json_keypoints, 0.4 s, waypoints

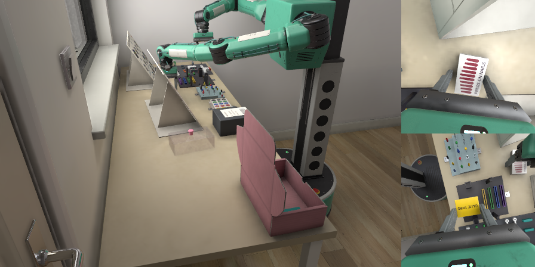R 450 -313 161, 1 29 -96, 100 1 1, 55. L 676 -179 14, 1 4 -100, 99 -14 0, 75. Base. Camera 706 1472 625, -11 -87 -48, -99 14 -3
{"right": {"points": [449.1, -347.3, 276.1, 412.4, -312.9, 160.9, 487.3, -312.3, 161.6]}, "left": {"points": [675.4, -183.2, 133.7, 722.9, -185.2, 13.7, 629.0, -172.1, 13.7]}, "base": [0.0, 0.0, 0.000]}

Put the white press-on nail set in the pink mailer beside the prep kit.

{"right": {"points": [449.1, -347.1, 276.2, 413.3, -312.8, 160.9, 486.4, -312.2, 161.6]}, "left": {"points": [675.6, -183.5, 133.5, 722.0, -185.2, 13.5, 630.2, -172.4, 13.7]}}
